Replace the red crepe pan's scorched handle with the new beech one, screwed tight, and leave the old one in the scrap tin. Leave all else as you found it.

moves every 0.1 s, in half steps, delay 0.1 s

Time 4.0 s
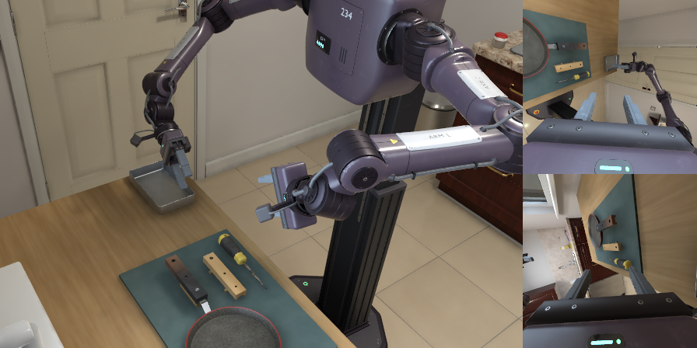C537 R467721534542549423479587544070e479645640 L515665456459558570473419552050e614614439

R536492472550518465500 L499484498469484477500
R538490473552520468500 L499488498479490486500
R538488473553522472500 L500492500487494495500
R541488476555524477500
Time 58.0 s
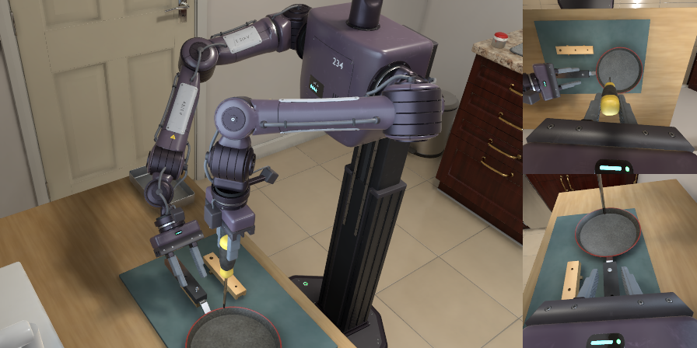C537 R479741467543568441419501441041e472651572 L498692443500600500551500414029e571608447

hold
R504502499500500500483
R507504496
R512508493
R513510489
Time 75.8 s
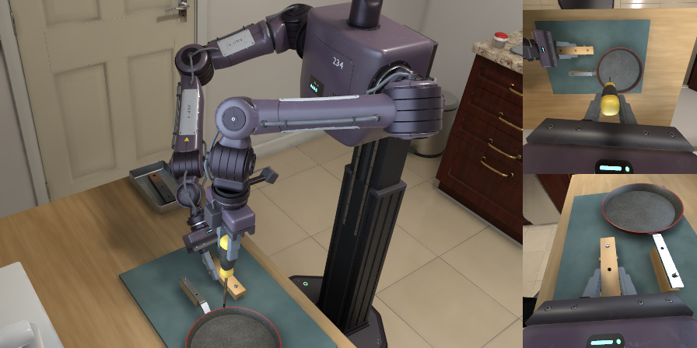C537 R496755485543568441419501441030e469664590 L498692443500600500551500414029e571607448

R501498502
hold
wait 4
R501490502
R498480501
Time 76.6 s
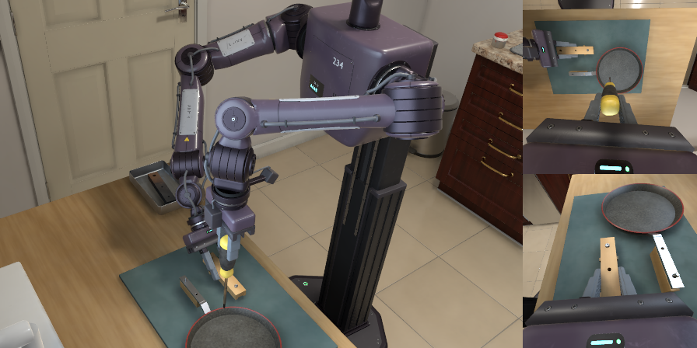C537 R496755485543568441419501441029e469663590 L498692443500600500551500414029e571607448

R488468499
R476460496
R461460492498498500500
R447468489
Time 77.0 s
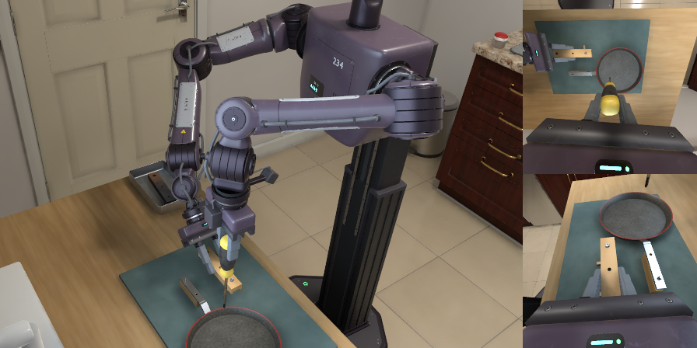C537 R493749484543568441419501441029e467660591 L498692443500600500551500414029e571607448

R446476486
R452484486
R465490491
R480494497
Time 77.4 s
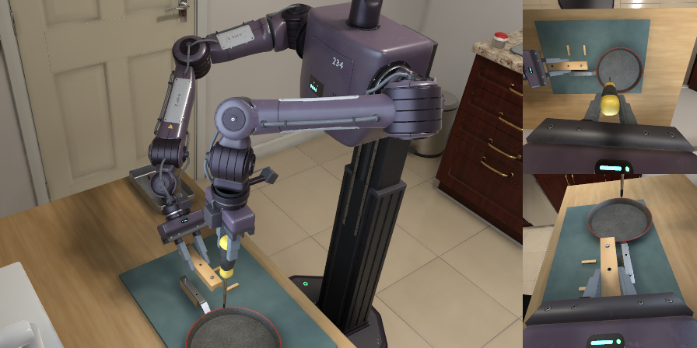C537 R481744480544568441420501440029e467657588 L498692443500600500551500414029e571607448

R491496502
hold
hold
R501498502
hold
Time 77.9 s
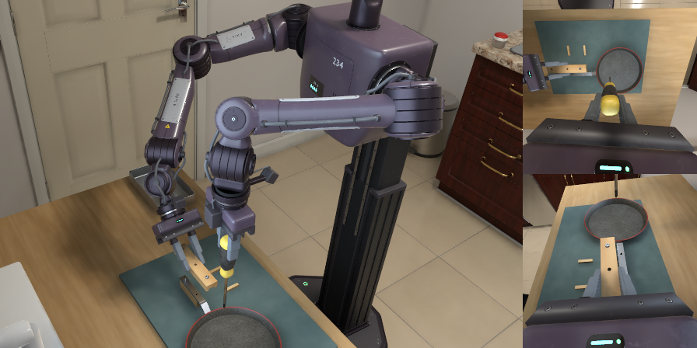C537 R478743480544568441420500441029e467656587 L498692443500600500551500414029e571607448

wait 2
R496498499
R491500494
R484502490
R479504486 L501498504
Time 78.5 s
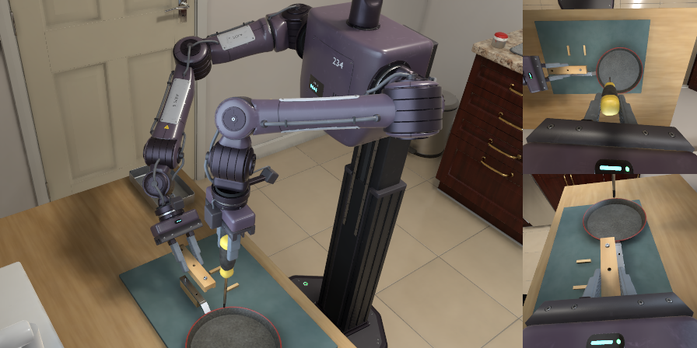C537 R477744479544568441420500441029e468657585 L498692443500600500551500414029e571607448

R481506487 L495500511
R487508493 L486500521500498500500
R492508498 L474502539500496500500
R497510503500500502500 L463506555500494500500
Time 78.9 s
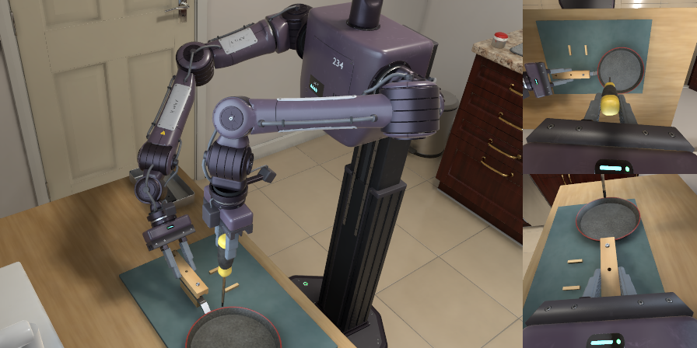C537 R474745476544568441420501440029e470658580 L497692444500600500551500414029e570608448

R501512504 L459508562500494500500
R501512504 L457508561500494500500
R501510502 L464512553e452506525
R501508504 L473518543500498502500e459506523
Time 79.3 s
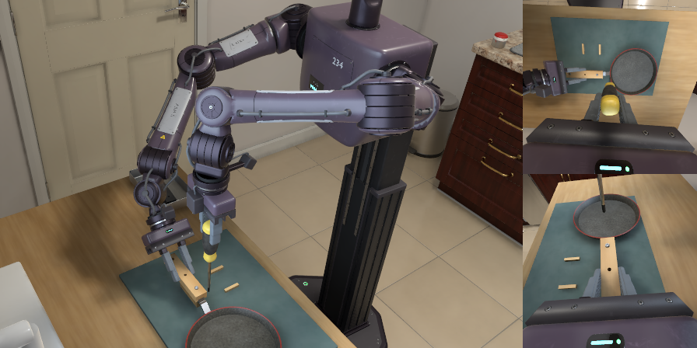C537 R473748476544568441420500440029e471660579 L487694457500600500555500417029e560609452

L479520532
L485520525
L491514518
L495508513
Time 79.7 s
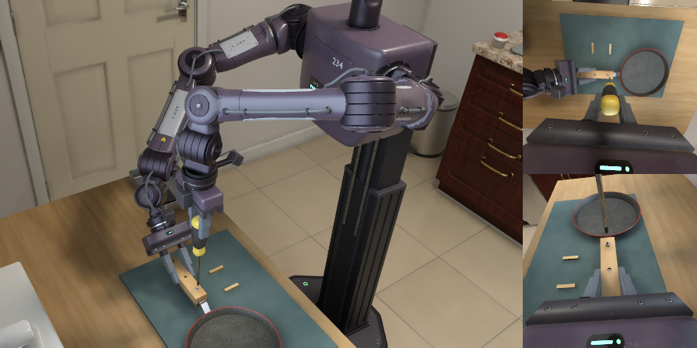C537 R473749476544568441420500440029e472660579 L482699464500600500556500417029e554611455

hold
hold
hold
hold
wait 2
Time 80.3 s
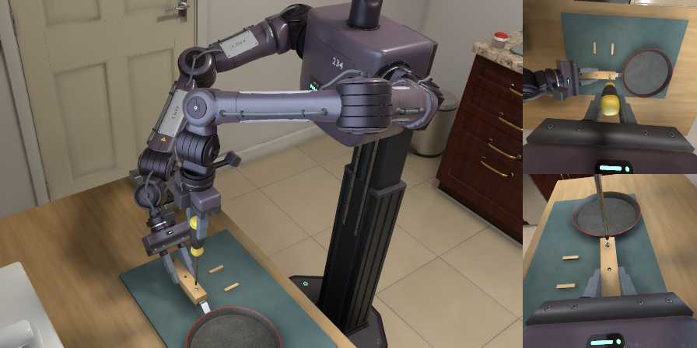C537 R473749476544568441420500440029e472660579 L481700465500600500556500417029e553611456

hold
L503504503
L505510503
hold
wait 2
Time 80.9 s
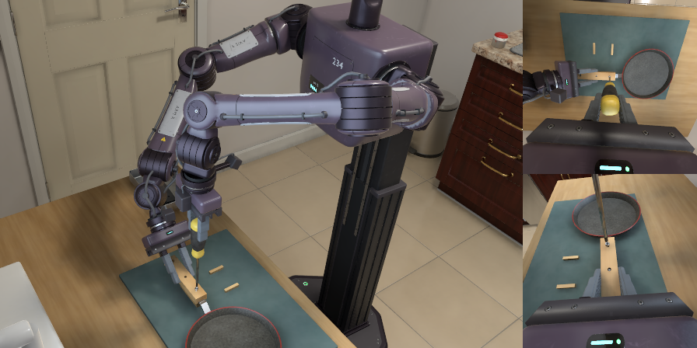C537 R473749476544568441420500440029e472660579 L481702465500600500556500417029e553612455

hold
L501506502
L501514502500508500500
L501510502500548500500
L501502502500592500500e490484516
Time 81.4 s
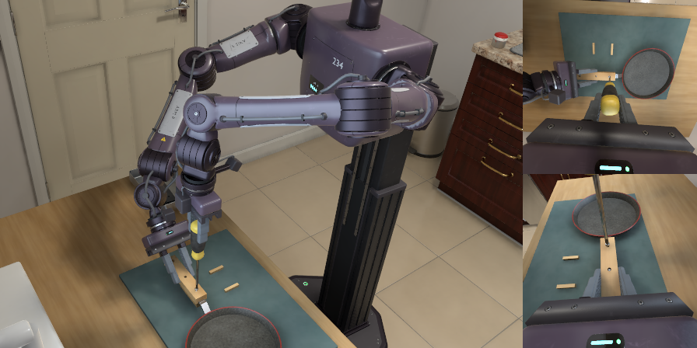C537 R473749476544568441420500440029e472660579 L481703465500600500554500416029e553613455

L501502502498614500500
L501502502498618500500
L502502500500616500500
L502502500500616500500e490500508
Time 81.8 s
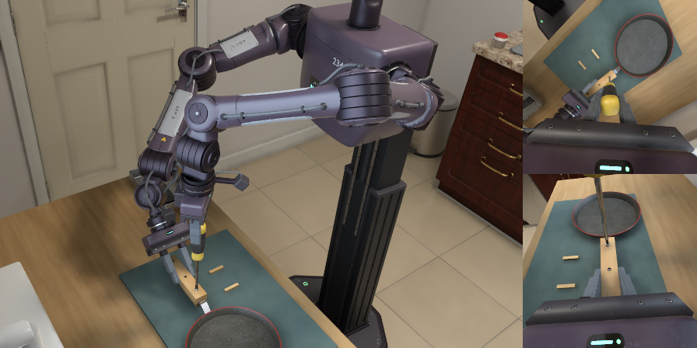C537 R473749476544568441420500441029e472661579 L481703465500600500478500402029e553608458

L501502502498618500500e488506505
L501502502498618500500e488506505
L501502502500616500500e491508502
L501502502500616500500e491506504
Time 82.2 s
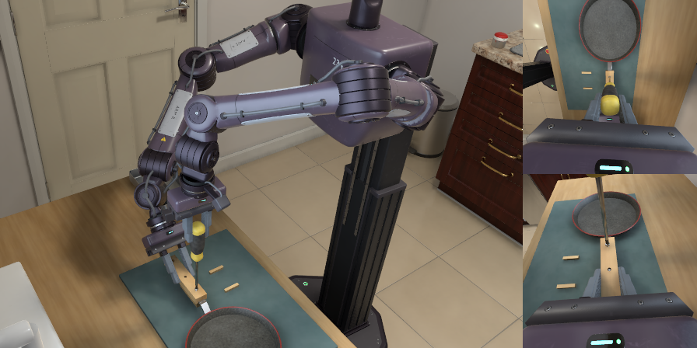C537 R473749476544568441420500440029e472661579 L481703465500600500410500457029e552608458

L501502502498616500500e490504506
L501502502498616500500e489510503
L501502502498616500500e489512501
L501502502500616500500
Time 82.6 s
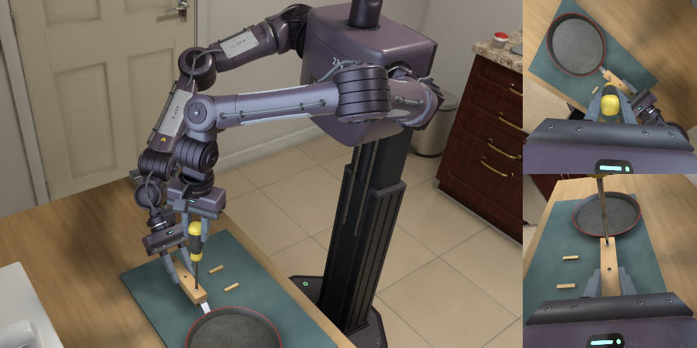C537 R473749476544568441420500440029e472661579 L480703465500600500410500543029e552608458

L501502502500618500500e491504504
L501500504498618500500e492512500
L503502505498616500500
L503502503500616500500e495502503
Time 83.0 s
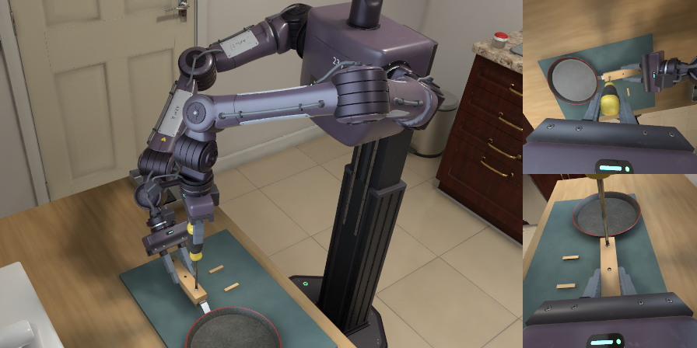C537 R473749476544568441420500440029e472660579 L480703465500600500478500598029e552609458

L503502503500616500500e494508500
L503502503500616500500e493506502
L503502503500616500500e496506501
L503500503500608500500
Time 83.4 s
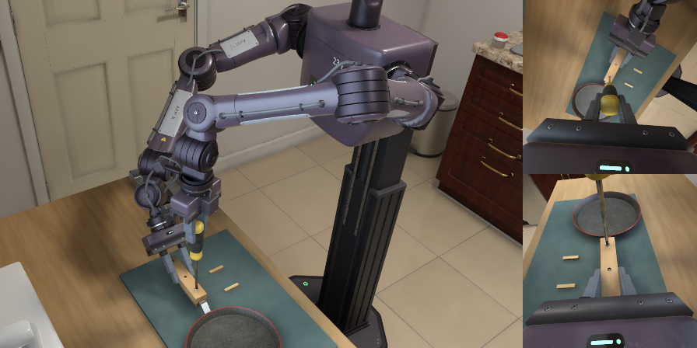C537 R473749476544568441420500440029e472660579 L480703466500600500553500585029e552608458

L503492503500566500500
L503486505498516500500
L501486502498456500500
L500492502500408500500
